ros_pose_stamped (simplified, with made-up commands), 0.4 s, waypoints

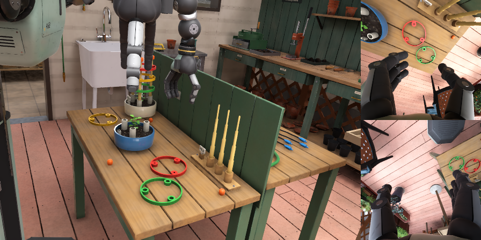R 386 -405 1237, 0 0 -100, 0 100 0, 126, tips 0 -75 145, 23 74 147, 0 74 147, -23 74 147. L 535 81 1041, -3 -6 -100, 72 -70 2, 65, tips 0 48 145, 23 -35 147, 0 -35 147, -23 -35 147. Base. Camera 404 -933 1363, 12 92 -38, 99 -10 10
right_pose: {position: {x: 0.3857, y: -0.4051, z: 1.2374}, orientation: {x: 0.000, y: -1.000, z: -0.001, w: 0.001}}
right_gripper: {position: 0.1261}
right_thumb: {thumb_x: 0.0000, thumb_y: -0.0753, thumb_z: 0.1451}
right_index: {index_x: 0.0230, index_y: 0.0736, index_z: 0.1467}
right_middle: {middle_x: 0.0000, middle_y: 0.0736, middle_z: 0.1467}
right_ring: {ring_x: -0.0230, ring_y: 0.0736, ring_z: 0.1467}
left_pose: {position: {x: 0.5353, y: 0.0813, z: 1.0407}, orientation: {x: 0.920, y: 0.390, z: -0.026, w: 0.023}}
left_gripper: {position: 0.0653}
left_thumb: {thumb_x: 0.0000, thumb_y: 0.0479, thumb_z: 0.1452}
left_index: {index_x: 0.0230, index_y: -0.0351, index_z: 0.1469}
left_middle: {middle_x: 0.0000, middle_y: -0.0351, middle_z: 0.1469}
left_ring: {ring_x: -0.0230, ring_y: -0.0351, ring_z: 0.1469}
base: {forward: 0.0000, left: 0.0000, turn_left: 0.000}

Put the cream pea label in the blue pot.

right_pose: {position: {x: 0.3857, y: -0.4051, z: 1.2378}, orientation: {x: 0.000, y: -1.000, z: -0.001, w: 0.001}}
left_pose: {position: {x: 0.5588, y: 0.1112, z: 0.9965}, orientation: {x: 0.863, y: 0.503, z: -0.032, w: 0.040}}
left_gripper: {position: 0.0390}
left_thumb: {thumb_x: 0.0000, thumb_y: 0.0316, thumb_z: 0.1453}
left_index: {index_x: 0.0230, index_y: -0.0236, index_z: 0.1470}
left_middle: {middle_x: 0.0000, middle_y: -0.0236, middle_z: 0.1470}
left_ring: {ring_x: -0.0230, ring_y: -0.0236, ring_z: 0.1470}
base: {forward: 0.0001, left: -0.0003, turn_left: -0.001}
